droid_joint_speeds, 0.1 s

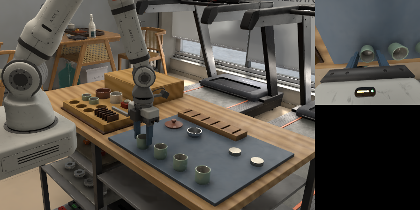R joints 37 27 136 0 17 -35, 349 -214 46, 0 0 -100, -3 -100 0, 52. Torso joints 504. Base. Camera -321 -987 554, 64 68 -35, 73 -68 2

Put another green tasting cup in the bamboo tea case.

[0.00, 0.00, 0.00, 0.00, 0.00, 0.00, 0.65, 0.000, 0.000, 0.000, 0.00]
